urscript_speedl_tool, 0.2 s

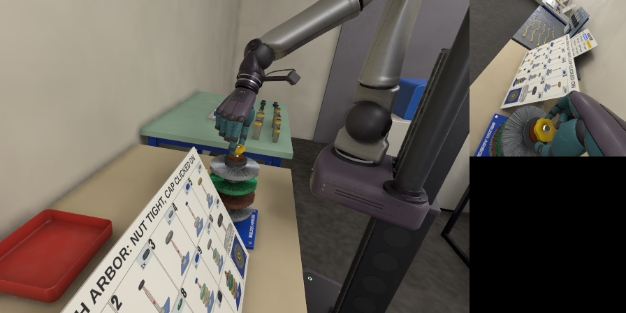R 33 239 584, 0 100 0, -40 0 -92, 24, tips 15 19 124, 15 73 126, 7 43 74, -10 40 66, -21 39 60. Base. Camera 478, 5 41 91, 99 -11 0

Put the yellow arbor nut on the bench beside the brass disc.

speedl(in_tool([0.000, 0.000, 0.000, 0.00, 0.00, 0.00]), a=5)
rq_move(206)
set_thumb([0.002, 0.011, 0.000])
set_index([0.000, -0.013, 0.000])
set_middle([0.000, 0.000, 0.000])
set_ring([0.000, 0.000, 0.000])
set_little([0.000, 0.000, 0.000])
set_base([0.000, 0.000, 0.00])
